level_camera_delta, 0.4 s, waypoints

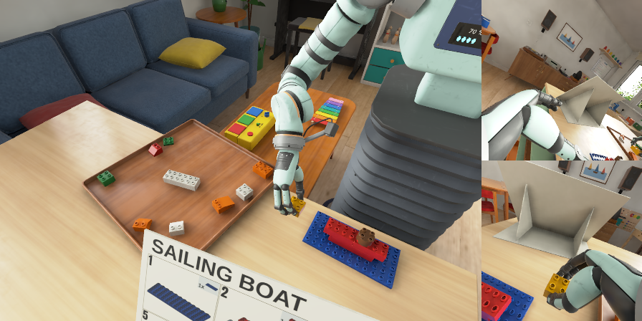R 117 448 326, 35 89 -29, -61 -1 -79, 26, tips 11 20 104, 17 58 105, 3 59 105. L 561 397 112, -89 16 43, 43 -5 90, 81, tips 13 10 103, 18 -89 104, 3 -89 105. Base. Camera 549, 0 70 71, 100 0 0

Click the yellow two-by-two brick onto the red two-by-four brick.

R581503480499489500485t503528490i500481494m500490497 L500500500500500500500 B500500500
